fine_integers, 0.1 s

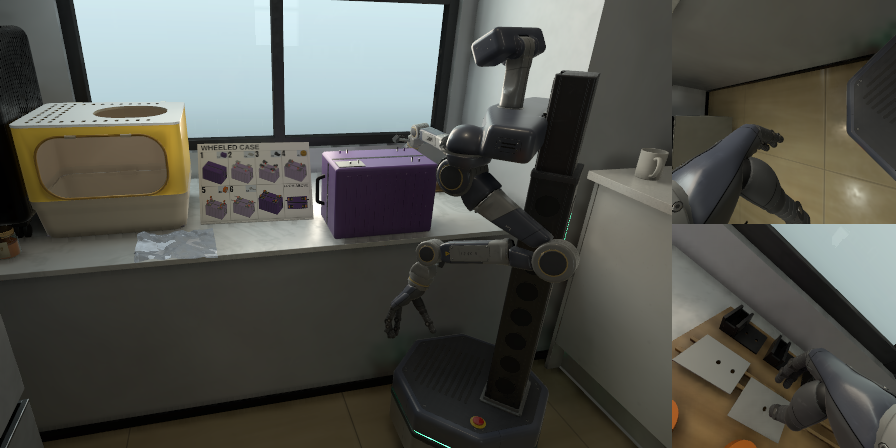R 590 -663 736, 0 0 -100, 73 -69 0, 30, tips 15 24 126, 25 69 128, 7 69 127, -10 41 63, -21 40 57. L 127 305 596, -44 26 -86, -90 -4 44, 96, tips 15 12 123, 21 -106 124, 4 -106 125, -13 -107 122, -28 -104 102. Base. Camera -208 1329 1392, 46 -79 -41, -86 -51 3
58968,-66253,73565,28824,12403,-24,3025,1499,2395,12585,2517,6920,12770,730,6922,12714,-966,4109,6299,-2094,3963,5706,12712,30494,59591,20317,-20773,-7677,9600,1506,1206,12306,2108,-10569,12422,400,-10622,12529,-1252,-10688,12155,-2812,-10438,10221,0,0,0

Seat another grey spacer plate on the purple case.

58639,-65799,72938,28822,12407,-44,6582,1493,537,12459,2401,8574,12589,621,8801,12561,-1015,4160,6422,-2105,3895,5932,12707,30496,59583,20329,-20779,-7667,9600,1506,1206,12306,2108,-10568,12423,400,-10622,12529,-1252,-10687,12155,-2812,-10438,10221,-6,-4,2
